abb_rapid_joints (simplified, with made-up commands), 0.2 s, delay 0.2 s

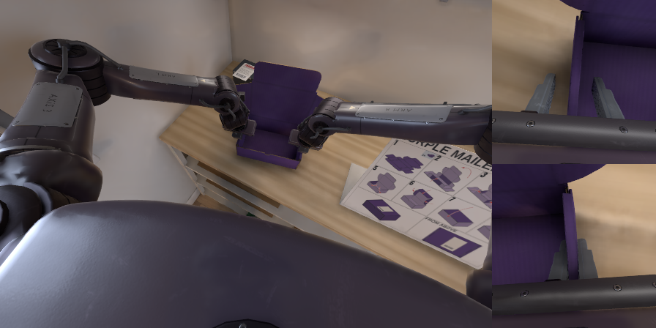R joints 93 21 -122 92 -50 -22 -21, 566 -90 34, 44 -1 -90, -1 -100 0, 9. L joints 88 38 -111 100 -54 -28 -33, 553 146 52, 44 -1 -90, 0 -100 1, 46. Torso joints 738. Base. Camera 120 17 630, 45 12 -88, 26 -97 0
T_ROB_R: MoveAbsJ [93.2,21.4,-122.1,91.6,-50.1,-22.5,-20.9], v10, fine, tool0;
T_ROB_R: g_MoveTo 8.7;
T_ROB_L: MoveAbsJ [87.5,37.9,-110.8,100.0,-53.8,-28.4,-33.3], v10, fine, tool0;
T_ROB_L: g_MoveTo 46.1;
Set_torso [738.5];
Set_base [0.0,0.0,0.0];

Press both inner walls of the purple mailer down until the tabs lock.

T_ROB_R: MoveAbsJ [93.1,21.4,-122.1,91.5,-50.0,-22.5,-20.9], v10, fine, tool0;
T_ROB_R: g_MoveTo 5.9;
T_ROB_L: MoveAbsJ [97.1,42.7,-106.9,109.2,-65.1,-21.3,-32.5], v300, fine, tool0;
T_ROB_L: g_MoveTo 40.1;
Set_base [0.0,-0.1,0.0];
